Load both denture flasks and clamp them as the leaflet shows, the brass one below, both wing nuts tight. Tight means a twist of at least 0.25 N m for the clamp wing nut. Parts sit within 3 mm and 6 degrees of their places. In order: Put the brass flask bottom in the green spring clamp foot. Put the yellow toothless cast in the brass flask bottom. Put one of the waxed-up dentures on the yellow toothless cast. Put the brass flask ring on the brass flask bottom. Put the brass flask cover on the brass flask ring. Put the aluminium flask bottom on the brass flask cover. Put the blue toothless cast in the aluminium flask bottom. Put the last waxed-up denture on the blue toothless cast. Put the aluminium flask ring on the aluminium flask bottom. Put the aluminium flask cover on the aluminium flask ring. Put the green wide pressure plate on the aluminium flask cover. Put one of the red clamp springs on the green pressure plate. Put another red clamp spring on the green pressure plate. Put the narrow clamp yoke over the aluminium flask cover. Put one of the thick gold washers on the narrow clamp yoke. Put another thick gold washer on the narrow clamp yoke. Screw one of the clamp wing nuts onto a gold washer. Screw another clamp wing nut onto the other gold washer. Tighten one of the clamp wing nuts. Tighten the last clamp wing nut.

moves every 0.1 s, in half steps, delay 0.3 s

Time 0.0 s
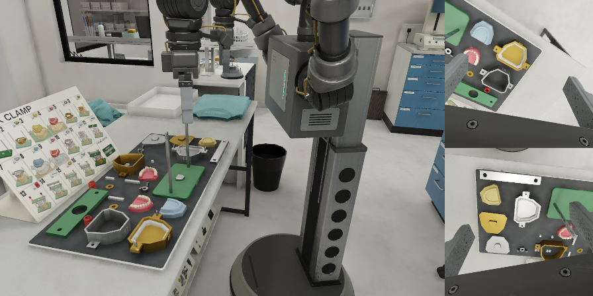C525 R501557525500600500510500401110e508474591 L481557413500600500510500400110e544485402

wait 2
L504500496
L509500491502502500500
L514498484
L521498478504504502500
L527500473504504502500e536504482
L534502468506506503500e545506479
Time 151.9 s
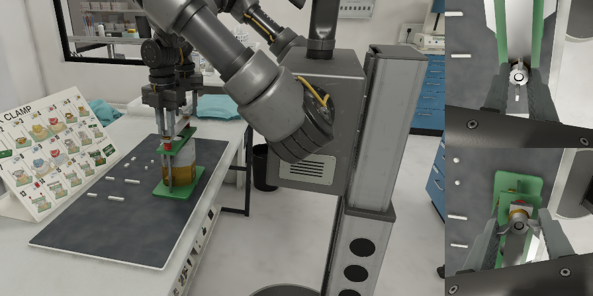C525 R471588497500600500600500495045e504499547 L461588457500600500578500437021e467489400

R500498498500610500500 L500498500500612500500
R500498498500574500500 L500498500500574500500
L500498500500532500500
hold
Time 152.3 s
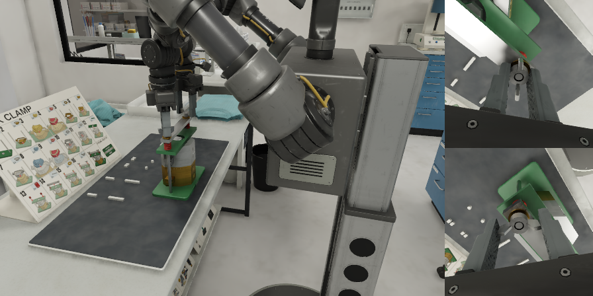C525 R471588497500600500567500426045e502501548 L461588457500600500508500400021e469487401

hold
R500498498500486500511 L500498500500484500536
R500500498500468500500 L500500500500464500500
R500500498500438500500 L500500500500430500500
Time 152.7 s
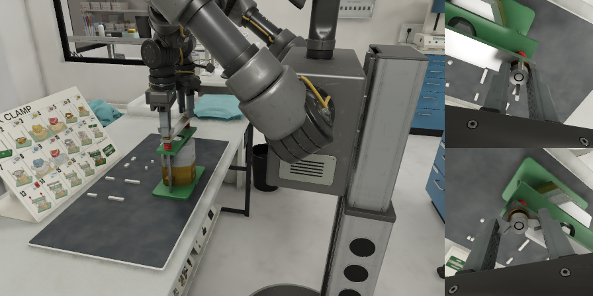C525 R471588497500600500556500417045e502502549 L461588457500600500494500400021e470487401

R500500500500414500500e507488495 L500500498500400500500e490508497
R500500500500400500500 L500500500500384500500
R500500500500398500500 L502500500500382500500
R500500500500398500500e507488495 L502500500500380500500e489510495
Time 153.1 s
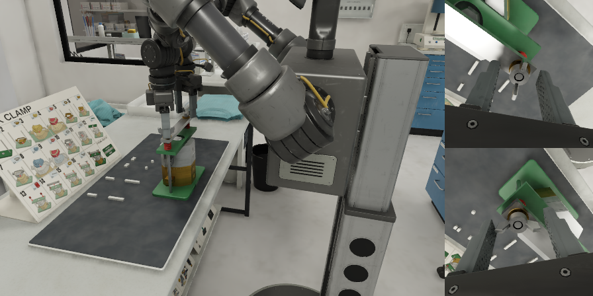C525 R471588497500600500583500444056e502501548 L461588457500600500537500407057e468488400

R500500500500398500500 L500500500500382500500
R500500500500398500500 L500500500500382500500
R502500500500398500500e509488495 L500500500500382500500e489512495
R500500500500398500500 L500500500500380500500
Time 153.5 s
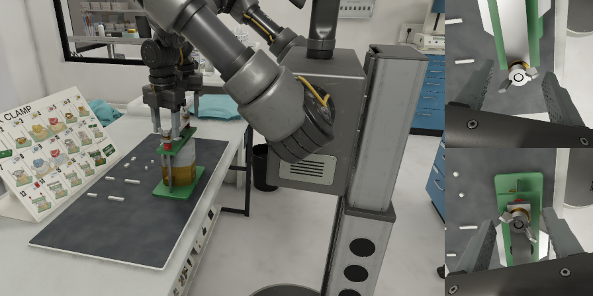C525 R471588497500600500599500511056e504498547 L461588457500600500593500464057e466490400

R500500500500398500500 L500500500500382500500
R500498500500400500500 L500500498500382500500e490510497
R500498500500398500500 L500500498500380500500
R500500500500398500500e509484491 L502500500500380500500
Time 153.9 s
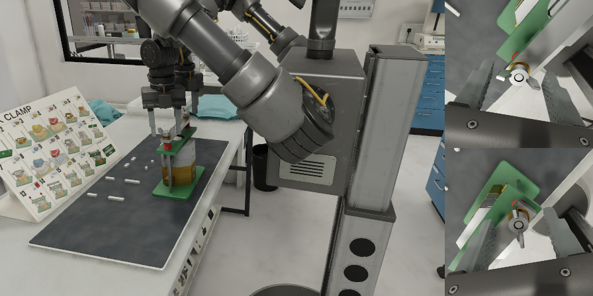C525 R471588497500600500568500573056e505497546 L461588457500600500590500543057e463493399

R500500500500398500500 L502500500500382500500
R500500500500398500500 L500500500500382500500
R500498500498396500500 L500500500500382500500e492510499
R502500500498396500500 L500500500500380500500
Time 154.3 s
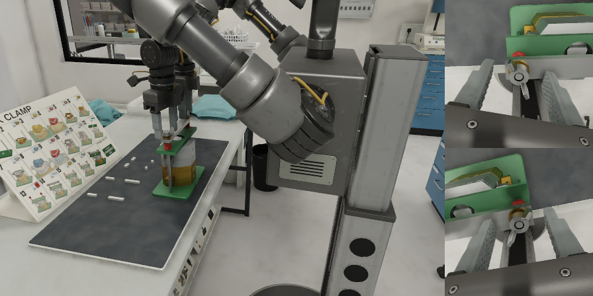C525 R471588497500600500505500600056e506494544 L461588457500600500530500595057e461495398

R502500500500398500500e509486491 L500500500498380500500
R502500500500398500500 L500500500498380500500
R500498500500398500500 L500498500500382500500e494510499
R500500500500398500500 L500500500500384500500
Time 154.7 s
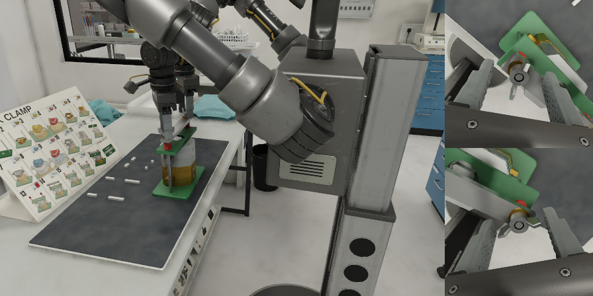C525 R471588497500600500438500579056e507492543 L461588457500600500450500587057e459498397

R500500500500398500500e507486489 L502500500500382500500
R500500500500398500500 L502500500500382500500
R500498500500406500500 L500500500500390500500e494506497
R500500500500438500500 L500500500500426500500
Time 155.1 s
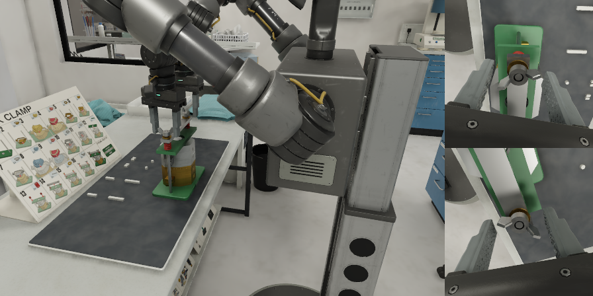C525 R471588497500600500402500519056e509490541 L461588457500600500403500523057e457500397

R500500500500474500500
L500500500500494500500
L500500500
hold
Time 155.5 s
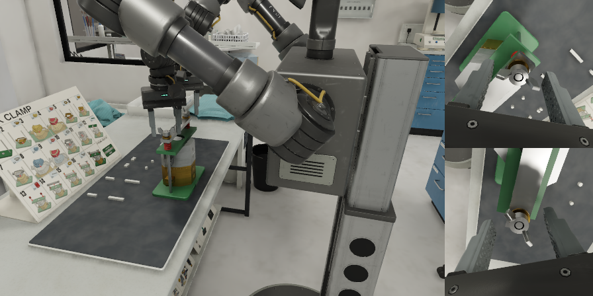C525 R471588497500600500403500475056e510488539 L461588457500600500404500471057e457501397

R500498500500508500460 L500500500500510500460
R500498500500522500460 L500500500500524500460
R500500500500538500460 L500500500500542500460
R500500500500552500460 L500500500500556500490
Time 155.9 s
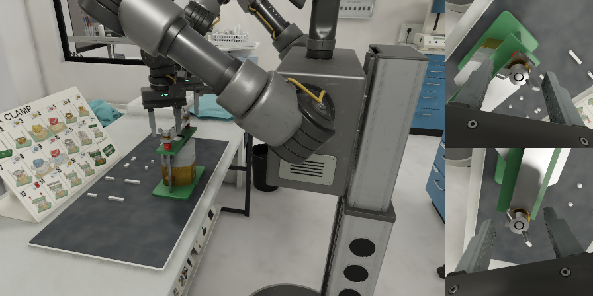C525 R471588497500600500403500476056e510488539 L461588457500600500404500472054e456501397

R500500500500568500467e497504506 L500500500500576500490
R500500500500586500500 L500500500500598500490
R500500500500598500500 L500500500500612500500e510486499
R500500500500604500500 L500500500500616500500
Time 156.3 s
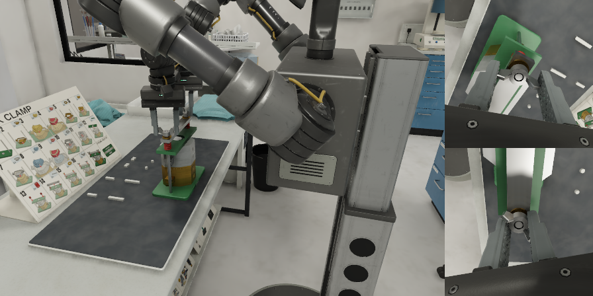C525 R471588497500600500400500510020e509490540 L461588457500600500400500509044e457501397

R500500500500606500500e495510509 L500498500500618500500
R500500500500604500500 L500498500500616500500
R500500500500606500500 L500498500500618500500
R500500500500606500500 L500498500500618500500e512484501
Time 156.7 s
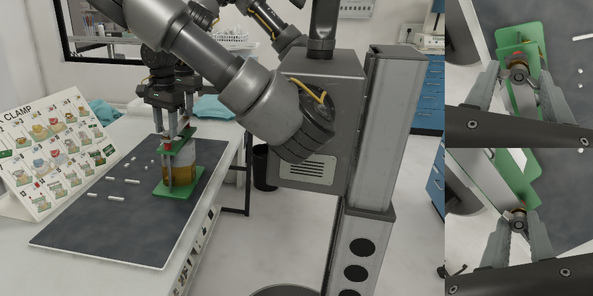C525 R471588497500600500430500571020e508492542 L461588457500600500436500577044e459498397

R500500500500606500500 L500498500500618500500
R500500500500604500500e495506505 L500498500500616500500
R500498500500604500500 L500498500500618500500
R500498500500606500500 L500498500500618500500
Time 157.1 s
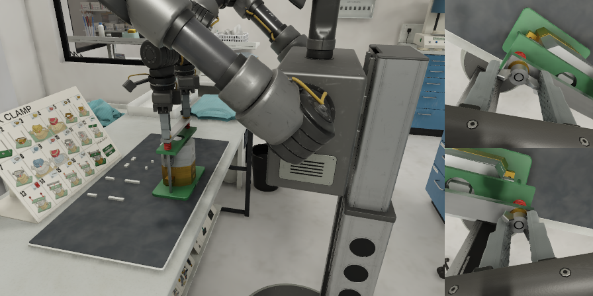C525 R471588497500600500495500600020e506494545 L461588457500600500512500599044e461496398

R500498500500606500500 L500498500500618500500e516484502
R500498500500604500500 L500498500500616500500
R500498500500604500500e496508504 L500498500500616500500
R500498500500604500500 L500498500500616500500
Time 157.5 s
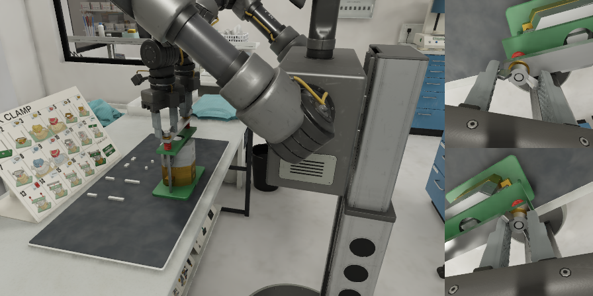C525 R471588497500600500563500578020e505496546 L461588457500600500580500560044e463494399

R500498500500604500500 L500498500502618500500
R500498500500604500500 L500498500500618500500e514486502
R500498500500606500500 L500498500500618500500
R500498500500604500500e496506502 L500498500500616500500
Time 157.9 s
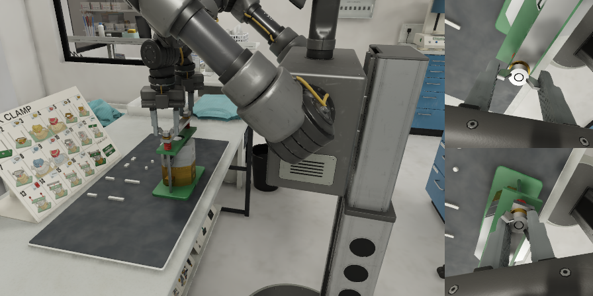C525 R471588497500600500599500517020e504499547 L461588457500600500599500484044e465491399

R500498500500604498500 L500498500500616500500
R500498500500604498500 L500498500500616500500e516484504
R500498500500606500500 L500498500500618500500
R500498500500604500500e495508505 L500498500500616500500
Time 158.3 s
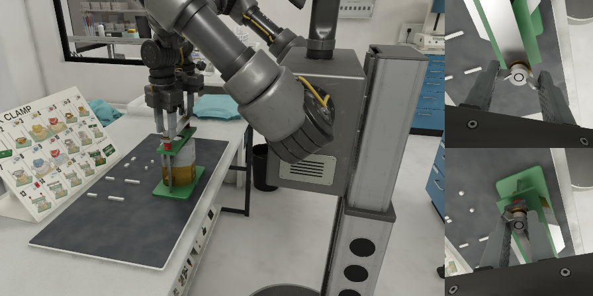C525 R471588497500600500585500448020e503501548 L461588457500600500556500417044e467489400

R500498500500582500500 L500498500500592500500
R500498500500546500500 L500496500500550500500
L500496500500516500500
hold
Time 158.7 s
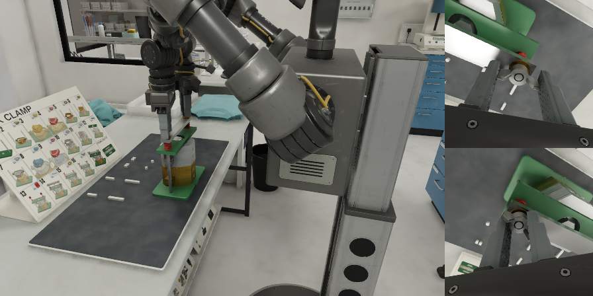C525 R471588497500600500533500406020e501503549 L461588457500600500484500401044e470487401

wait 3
L500494500
hold
hold
R500498500500486500536 L500494500500484500512
R500500500500466500500 L500496500500464500500
R502500500500436500500 L500496500500432500500
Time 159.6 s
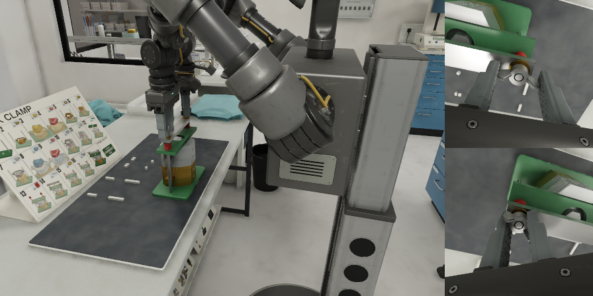C525 R471588497500600500527500404020e501503549 L461588457500600500477500403044e470487401

R502502500500412500500e507488495 L500496500500404500500e495504495
R500500500500396500500 L500496500500386500500
R500500500500394500500 L500496498500384500500
R500500500500394500500 L500500498500384500500
